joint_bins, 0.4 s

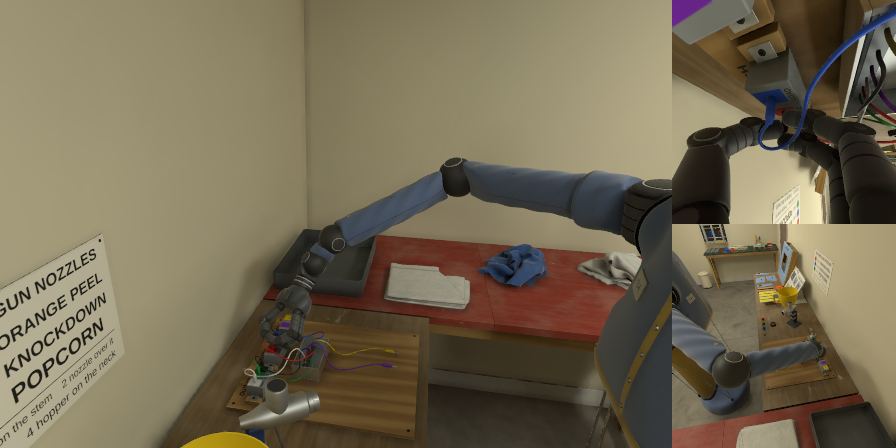R joints 85 47 -110 80 -24 25 -24, 948 -217 62, 26 69 -67, -93 36 0, 0, tips 0 -12 158, 15 7 159, -15 3 157. Torso joints 795. Base. Camera 511 789 842, 23 -91 -36, -97 -25 1

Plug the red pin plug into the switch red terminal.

138 133 126 137 124 124 136 34 128 122 129 128 134 128 128 138 128 128 128 128 128
